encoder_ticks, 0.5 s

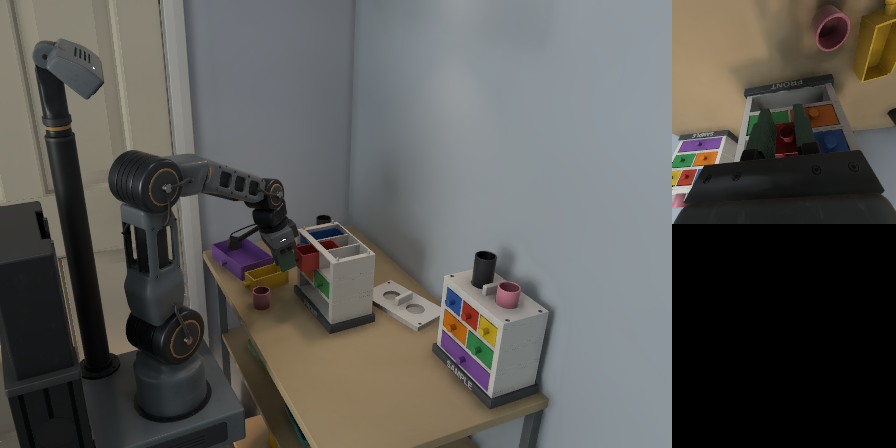R joints -28 -8 126 -10 49 35, 380 144 162, 26 -1 -97, 2 100 0, 24. Torso joints 371. Base. Camera -142 -1053 870, 44 79 -42, 88 -47 2
1727,1960,3479,1934,2609,2448,24,371,0,0,2048

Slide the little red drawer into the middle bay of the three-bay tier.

1763,2023,3404,1946,2616,2404,19,371,0,0,2048
